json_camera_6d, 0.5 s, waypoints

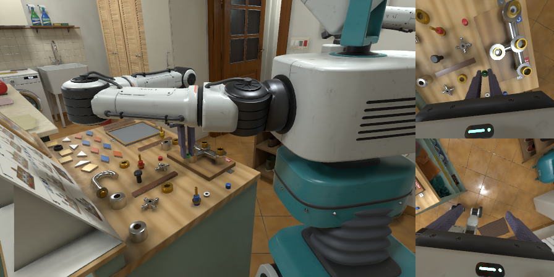R 460 -168 861, 2 91 42, 98 -10 16, 128. L -71 51 815, 1 90 44, 84 -24 48, 19. Base. Camera 481, -2 -91 -42
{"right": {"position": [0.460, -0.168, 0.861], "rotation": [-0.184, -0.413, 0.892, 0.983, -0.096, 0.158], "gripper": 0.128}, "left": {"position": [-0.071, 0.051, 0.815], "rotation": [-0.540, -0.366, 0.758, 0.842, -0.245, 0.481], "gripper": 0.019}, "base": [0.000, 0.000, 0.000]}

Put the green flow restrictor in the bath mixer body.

{"right": {"position": [0.460, -0.168, 0.862], "rotation": [-0.185, -0.413, 0.892, 0.983, -0.095, 0.159], "gripper": 0.128}, "left": {"position": [-0.016, -0.022, 0.897], "rotation": [-0.540, -0.433, 0.722, 0.841, -0.246, 0.481], "gripper": 0.011}, "base": [0.000, 0.000, 0.000]}
